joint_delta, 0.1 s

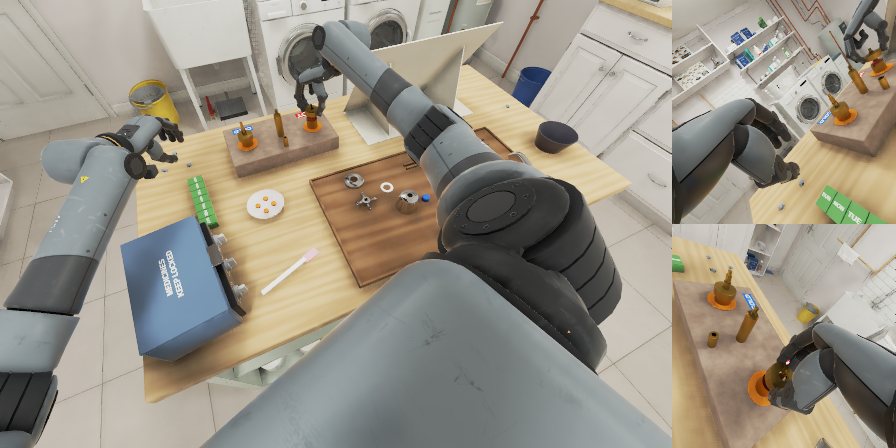R joints 43 51 -16 57 70 -65 -23, 701 -458 111, -1 7 -100, 95 31 1, 34, tips 16 20 123, 26 71 125, 6 70 124, -14 43 56. L joints 52 16 -41 70 47 -34 -1, 744 -79 148, 33 -33 -89, -62 63 -47, 32, tips 17 -23 124, 26 -71 125, 6 -71 124, -15 -71 121. Torso joints 727. Base. Head -40 57. Camera 104 -46 589, 42 -36 -83, -65 -76 0

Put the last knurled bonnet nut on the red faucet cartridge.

R541488503421543471418485t502518496i499491498m500493498r500500500 L499501500502500499501501t500500500i500500500m500501500r500500500 B500500500
